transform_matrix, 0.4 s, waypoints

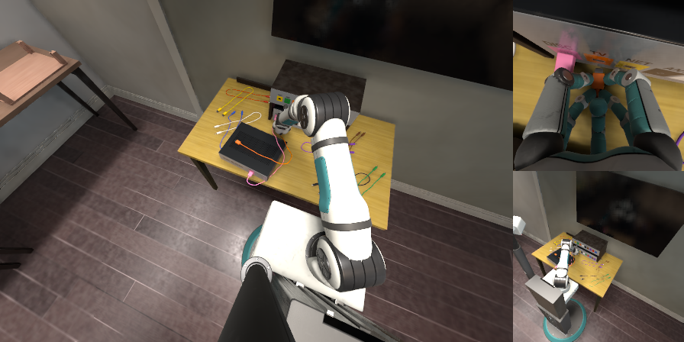R 704 325 778, 52 10 -85, -57 -70 -43, 22, tips 0 -26 147, 25 -8 147, 2 10 146, 12 -17 93, -12 -2 147. Base. Camera -1 211 1637, 39 16 -91, 37 -93 0
matrix: 0.637 -0.568 0.522 0.704 -0.705 -0.703 0.096 0.325 0.313 -0.429 -0.848 0.778; gripper: 0.022; thumb: 0.000 -0.026 0.147; index: 0.025 -0.008 0.147; middle: 0.002 0.010 0.146; ring: 0.012 -0.017 0.093; little: -0.012 -0.002 0.147
base: 0.000 0.000 0.000

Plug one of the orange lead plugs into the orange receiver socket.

matrix: 0.637 -0.569 0.520 0.703 -0.704 -0.704 0.093 0.325 0.313 -0.425 -0.849 0.776; gripper: 0.020; index: 0.025 -0.008 0.146; middle: 0.007 -0.005 0.144; ring: 0.012 -0.017 0.094; little: -0.004 -0.001 0.145
